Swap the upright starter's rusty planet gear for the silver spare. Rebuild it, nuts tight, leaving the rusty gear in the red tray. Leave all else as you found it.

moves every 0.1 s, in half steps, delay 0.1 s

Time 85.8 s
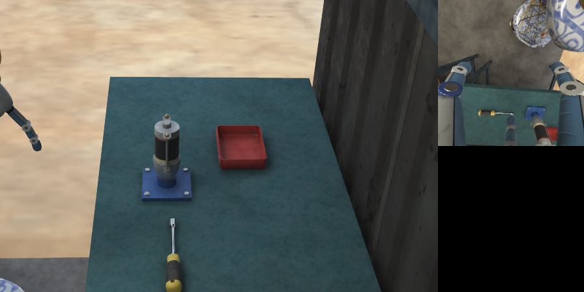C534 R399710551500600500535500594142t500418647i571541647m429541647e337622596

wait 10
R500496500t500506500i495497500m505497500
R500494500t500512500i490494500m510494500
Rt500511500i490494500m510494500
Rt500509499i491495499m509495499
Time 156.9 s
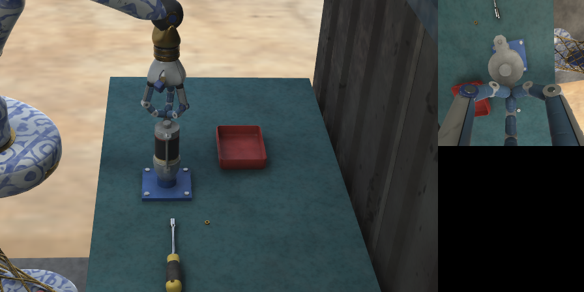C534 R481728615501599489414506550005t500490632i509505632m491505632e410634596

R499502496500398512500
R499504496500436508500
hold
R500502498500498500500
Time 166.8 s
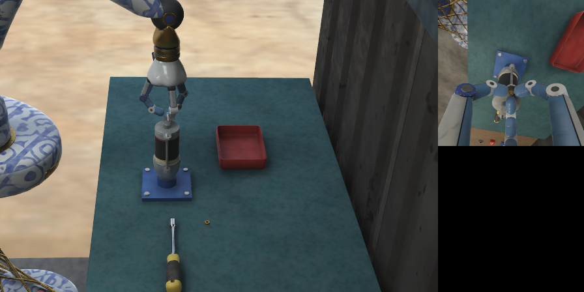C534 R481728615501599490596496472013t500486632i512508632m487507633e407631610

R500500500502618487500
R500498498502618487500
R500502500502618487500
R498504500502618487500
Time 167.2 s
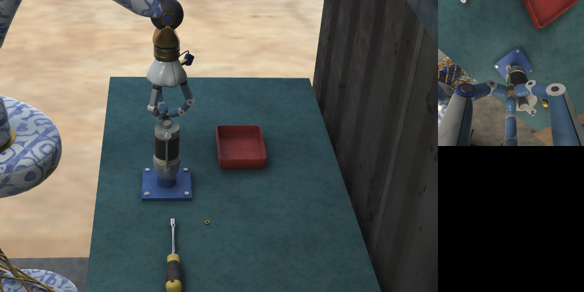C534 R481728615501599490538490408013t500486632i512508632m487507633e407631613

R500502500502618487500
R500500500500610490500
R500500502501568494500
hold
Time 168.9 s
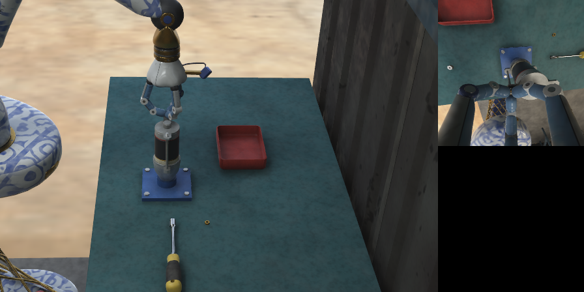C534 R481728615501599490459491409005t500490632i509505632m491506632e407631616

R500500498498382513500t500508495i491494493m508494494
R500500498498382513500i490494493
R500502498498382513500
R500502498498382513500
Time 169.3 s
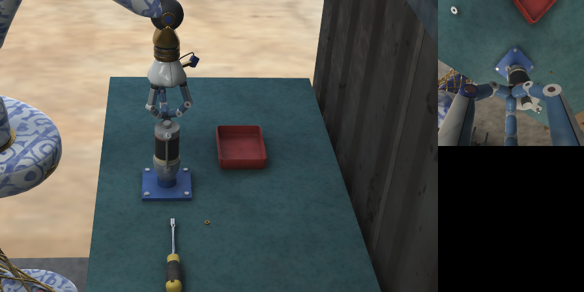C534 R481728615501599490543490410005t500489633i509505632m491505632e407631613

R498502498498382513500
R498502498500382512500
R498502498498382513500
R500502498498384513500
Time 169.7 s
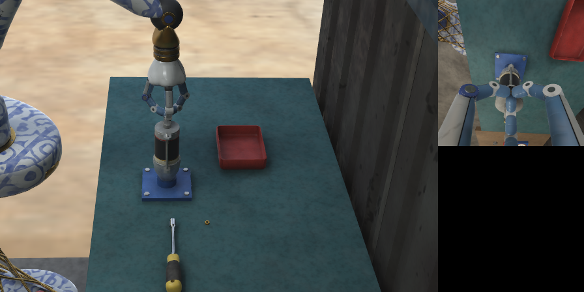C534 R481728615502599490597496477005t500490633i509505632m491505632e407631609

R500502498499382515500
R500502498499382515500
R500502498498382513500
R500502498498382513500e503504475
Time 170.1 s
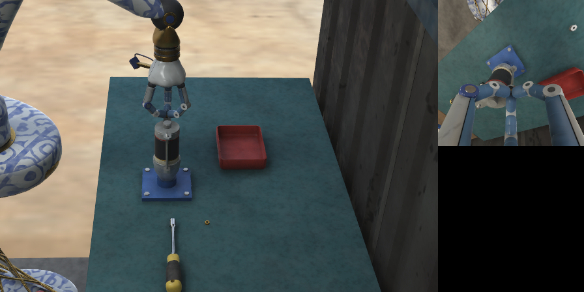C534 R481728615501600490585505552005t500490633i509505632m491505632e408631606

R500502498498382513500
R500502498498382513500
R500502498498382513500
R500504498498382513500t500508494i491493493
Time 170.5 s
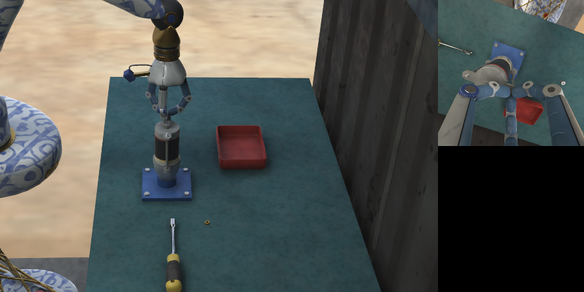C534 R481728615501599490513510599005t500490633i509505632m491505632e409632601

R500504498500382512500
R500504498500382512500
R500504498498382513500
R500504498498382513500
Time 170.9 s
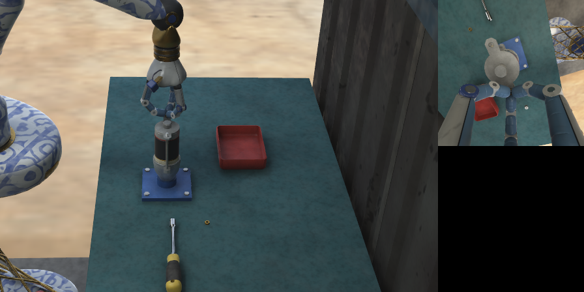C534 R481728615501600490423507563005t500490633i509505632m491505632e410634596

R500504498498392511500
R500504498499430506500
hold
hold
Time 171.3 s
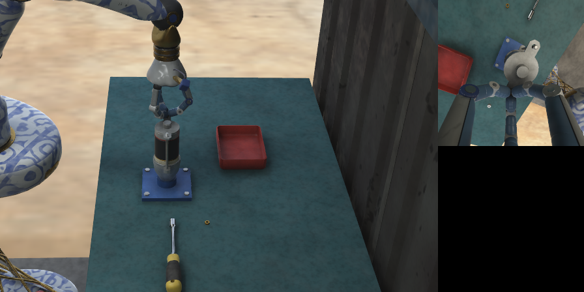C534 R481728615501599490400501495005t500490632i509505633m491505632e410635591

hold
Rt500504497i495496496m504497497
R500504498500510500500t500501500i499500500m501500500
R500502498501550496500t500499500i501501500m499500500
R500500498500592492500t500498500i502501500m498501500
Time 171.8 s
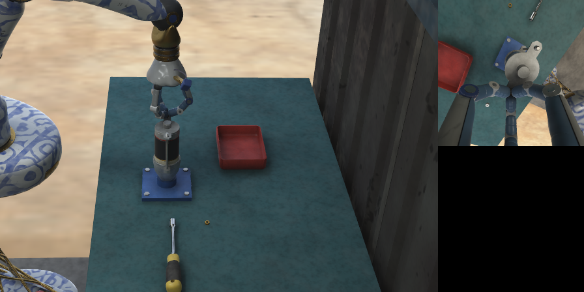C534 R481728615501600490400501496005t500490632i509505632m491505632e410635591

R500500498500612490500t500497500i503502500m498501500
R500500500502616487500t500497500m498501500
R500498500502616487500i502501500m498501500
R500498500502616489500
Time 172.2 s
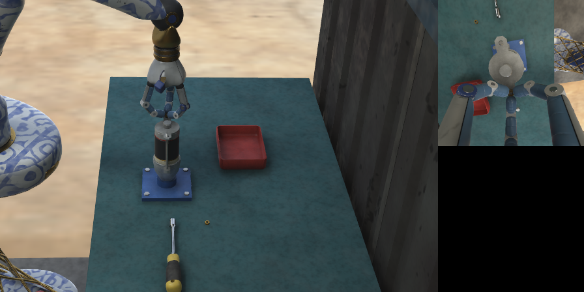C534 R481728615501600490425507566010t500487632i511507632m489507632e409633597

R500498500502616489500t500499500
R500500500502614489500
R500500500500614488500
R500500500500614490500
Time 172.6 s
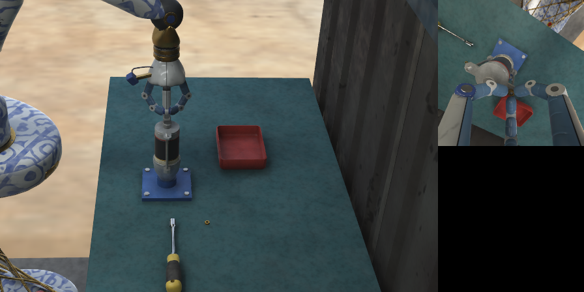C534 R481728615501600491492509599013t500486632i512507632m487507632e408632602

R500500502502614489500
R500500500502616487500
R500498500502616487500
R500498500502614489500
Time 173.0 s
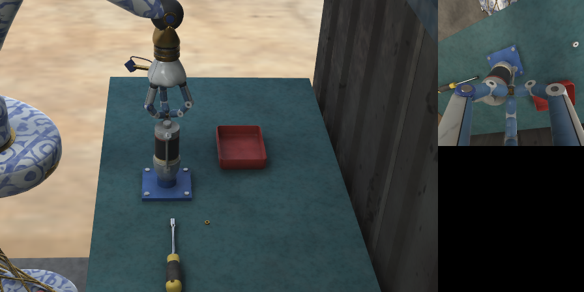C534 R481728615501600490579505562013t500485632i512507632m487507632e408631606

R500500498502614489500
R500500500500614490500
R498500500500616490500
R500500500502616487500
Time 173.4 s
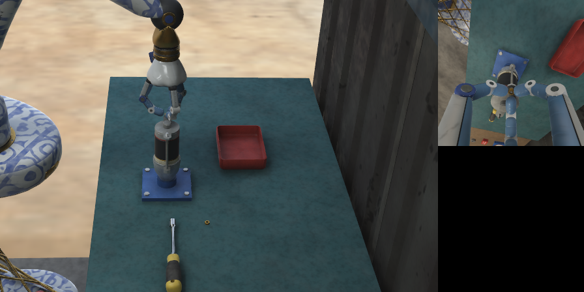C534 R481728615501600490598497480013t500485632i512507632m487507632e407631610

R500500500502616487500
R500500500502614489500
R500502500500614490500e500500508
R500502498500616488500
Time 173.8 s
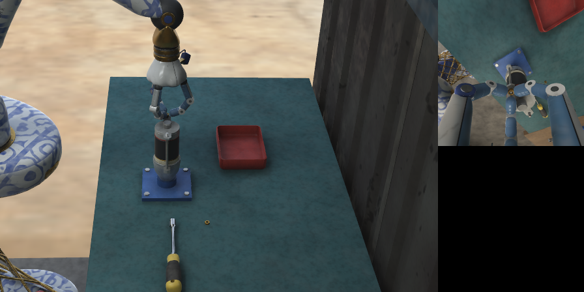C534 R481728615501600490557492418013t500485632i512507632m487507632e407631613

R500502500502614487500
R500500500502606489500
R500500500501568494500
R498502500500524498500
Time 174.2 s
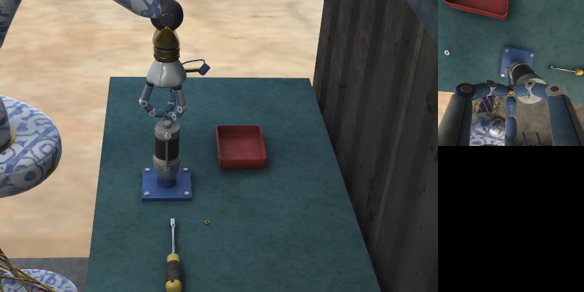C534 R481728615501600491474491404013t500485632i512507632m487507632e407631615

hold
R500500500
hold
hold
Rt500503500i498499500m502499501
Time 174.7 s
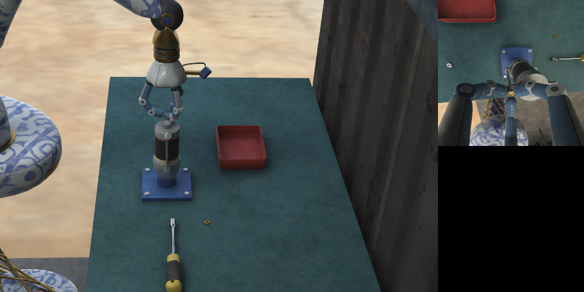C534 R481728615501600490455492411013t500485632i512507632m487507632e407631616

R500498500500498500500t500505500i496498500m504498500
Rt500505500m504498500
R500498500500498500500t500499500i496497500m504497500
Rt500501499i499499499m500500499
R498500500500490500500t500504498i496498497m503498497
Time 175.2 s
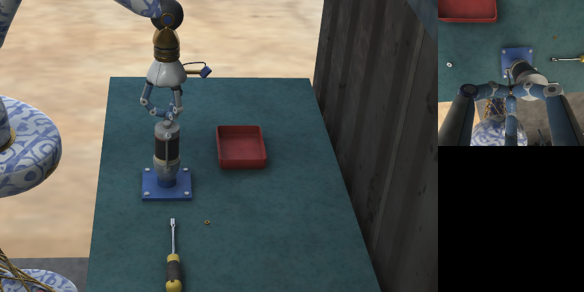C534 R481728615501600490457492410007t500488633i509506633m490506633e407631616

R500502500501454504500t500507496i493496494m506497494
R500500500500414508500t500507496i492495494m508496495
R500500498500394510500t500505496i493495494m506496496
R500500500500390510500t500505496
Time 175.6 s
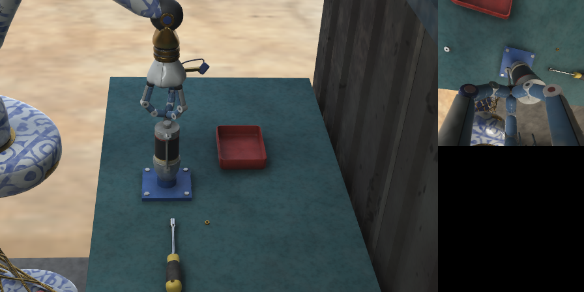C534 R481728615501600491489491401005t500490632i509505632m491505631e407631614

R500500500500388510500m506496496
R498500500500388510500t500506496i492496495
R498500500500388510500
R498500500502388510500i491495494m507496495
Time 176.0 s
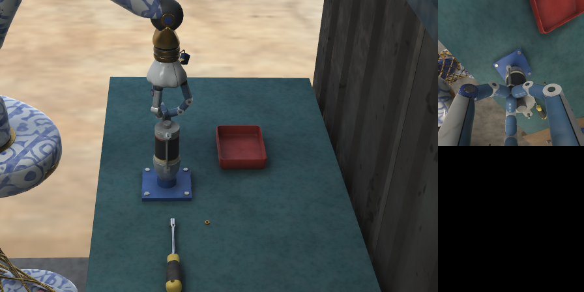C534 R481728615501600491567493426005t500489633i509505632m491505631e407631611

R498500500502388510500
R498500500500388510500
R498500498500388508500
R498500498500386508500
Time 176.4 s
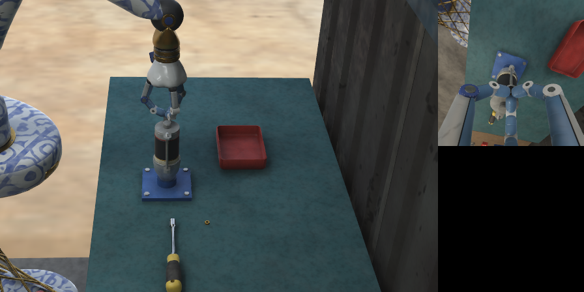C534 R482728615501600493600498490005t500490633i509505632m491505631e408631608

R498502498500388508500
R500502498500388508500
R500502498500388508500e505506473
R500502498500388508500
